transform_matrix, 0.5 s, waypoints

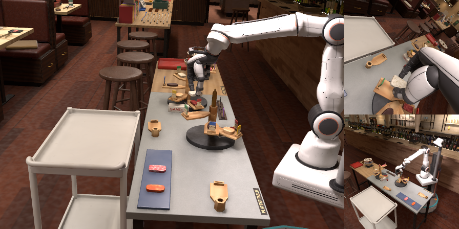R 593 93 255, -1 1 -100, 80 -60 -1, 18, tips 22 38 177, 22 92 178, 9 63 91, -14 61 81, -31 58 74. Base. Camera -88 1497 789, 45 -80 -39, -86 -51 5
matrix: 0.597 0.802 -0.006 0.593 0.802 -0.597 0.007 0.093 0.002 -0.009 -1.000 0.255; gripper: 0.018; thumb: 0.022 0.038 0.177; index: 0.022 0.092 0.178; middle: 0.009 0.063 0.091; ring: -0.014 0.061 0.081; little: -0.031 0.058 0.074
base: 0.000 0.000 0.000

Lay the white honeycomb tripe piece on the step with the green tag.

matrix: 0.595 0.804 0.000 0.591 0.804 -0.595 0.005 0.085 0.004 -0.003 -1.000 0.176; gripper: 0.003; thumb: 0.022 0.045 0.175; index: 0.022 0.086 0.177; little: -0.030 0.058 0.075
